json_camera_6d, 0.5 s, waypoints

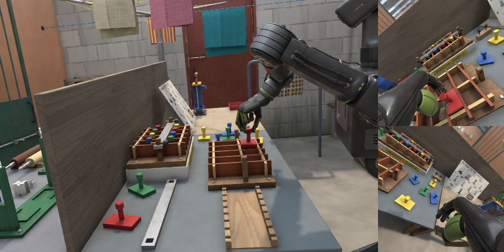R 407 -165 1450, 9 97 23, -96 3 27, 15, tips 15 32 124, 24 62 126, 6 62 126, -10 40 66, -22 39 60. L 219 11 1132, 3 95 31, 100 -1 -8, 14, tips 15 -30 124, 24 -60 125, 7 -59 125, -10 -43 56, -22 -42 51. Base. Camera 436, -9 -97 -24
{"right": {"position": [0.407, -0.165, 1.450], "rotation": [-0.257, 0.251, -0.933, -0.962, 0.027, 0.272], "gripper": 0.015, "thumb": [0.015, 0.032, 0.124], "index": [0.024, 0.062, 0.126], "middle": [0.006, 0.062, 0.126], "ring": [-0.010, 0.040, 0.066], "little": [-0.022, 0.039, 0.060]}, "left": {"position": [0.219, 0.011, 1.132], "rotation": [0.072, -0.314, 0.947, 0.997, -0.008, -0.079], "gripper": 0.014, "thumb": [0.015, -0.030, 0.124], "index": [0.024, -0.060, 0.125], "middle": [0.007, -0.059, 0.125], "ring": [-0.010, -0.043, 0.056], "little": [-0.022, -0.042, 0.051]}, "base": [0.000, 0.000, 0.000]}

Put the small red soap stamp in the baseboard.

{"right": {"position": [0.407, -0.165, 1.450], "rotation": [-0.257, 0.252, -0.933, -0.962, 0.028, 0.272], "gripper": 0.015, "thumb": [0.015, 0.032, 0.124], "index": [0.024, 0.062, 0.126], "middle": [0.006, 0.062, 0.126], "ring": [-0.010, 0.041, 0.066], "little": [-0.021, 0.039, 0.060]}, "left": {"position": [0.222, 0.020, 1.132], "rotation": [0.073, -0.308, 0.948, 0.997, -0.014, -0.081], "gripper": 0.000, "thumb": [0.016, -0.042, 0.121], "index": [0.023, -0.053, 0.123], "middle": [0.006, -0.054, 0.123], "ring": [-0.010, -0.043, 0.055], "little": [-0.022, -0.042, 0.051]}, "base": [0.000, 0.000, 0.000]}
